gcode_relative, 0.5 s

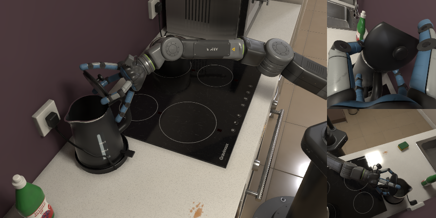R 825 -240 244, 94 19 -27, 10 -94 -33, 83, tips 0 -49 146, 99 0 140, -1 50 146, -99 0 141. Camera 886 515 881, -23 -68 -69, -93 35 -4

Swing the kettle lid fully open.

G91 G1 X0.0 Y0.0 Z0.0 A0.0 B0.0 C0.0 S67.4
M100 (thumb) 0.0 3.2 -0.3
M100 (index) -5.8 -0.2 2.7
M100 (middle) 0.6 -6.2 -1.6
M100 (ring) 6.3 0.0 2.6
